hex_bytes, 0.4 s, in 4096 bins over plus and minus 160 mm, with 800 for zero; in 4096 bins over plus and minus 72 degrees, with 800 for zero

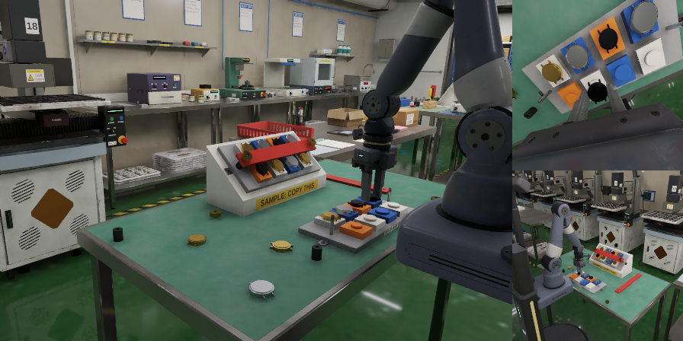R 296 311 933, 1 100 1, 81 -1 59, 35. Base. Camera 404, 1 27 96, 100 -3 0

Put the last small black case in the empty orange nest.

71B4D18F97FA8076EEC77800800800
